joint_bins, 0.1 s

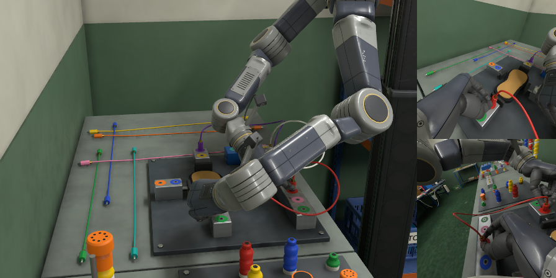R joints -49 56 -63 14 125 -60 -38, 203 343 67, -80 6 -60, 10 99 -3, 0, tips 14 38 123, 16 59 125, 7 45 63, -10 43 56, -22 42 51. L joints 86 46 -60 45 92 -93 -54, 361 460 67, -16 -64 -75, -97 26 -2, 0, tips 15 -43 122, 17 -54 124, 6 -43 71, -10 -40 63, -21 -39 57. Torso joints 680. Base. Camera 273 1371 593, 11 -92 -38, -99 -11 0

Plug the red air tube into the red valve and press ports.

128 128 128 128 128 128 128 1 128 128 128 128 128 128 128 128 128 128 128 128 128 128 128 128 128 128 128 128 128 128 0 128 128 128 128 128 128 128 128 128 128 128 128 128 128 127 128 128 128 128
